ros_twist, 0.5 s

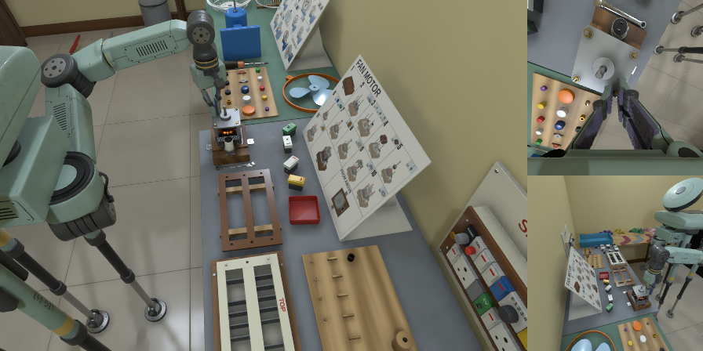R 515 373 130, 0 0 -100, -92 -38 0, 7. Base. Camera 571 -477 770, 6 66 -75, 99 -14 -4

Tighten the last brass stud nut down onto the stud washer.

twist: {linear: {x: -0.003, y: -0.002, z: 0.000}, angular: {x: 0.00, y: 0.00, z: -0.62}}
gripper: {position: 0.017}
cmd_vel: {linear: {x: 0.000, y: 0.000}, angular: {z: 0.000}}
